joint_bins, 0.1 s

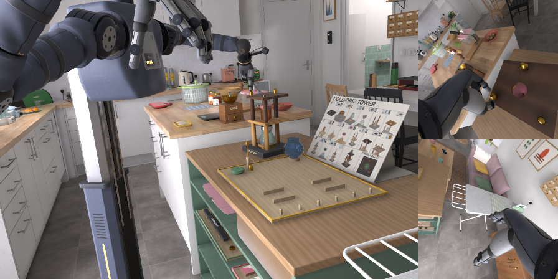R joints -18 69 60 116 81 -98 8, 373 -500 499, 0 0 -100, 100 0 0, 96, tips 15 -12 123, 21 106 124, 4 106 125, -13 107 122, -28 104 102. L joints 65 104 -80 99 58 -75 96, 329 686 322, 0 -6 -100, 1 -100 6, 12, tips 15 -28 124, 15 -65 125, 6 -44 65, -10 -41 58, -22 -41 52. Torso joints 875. Base. Camera 564 -992 496, -27 93 -24, 96 25 -9

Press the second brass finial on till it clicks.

128 128 128 128 128 128 128 255 128 128 128 128 128 128 128 128 128 128 128 128 128 128 128 128 128 128 129 128 128 128 30 128 126 128 128 129 128 128 128 131 128 129 130 128 129 130 128 128 128 128
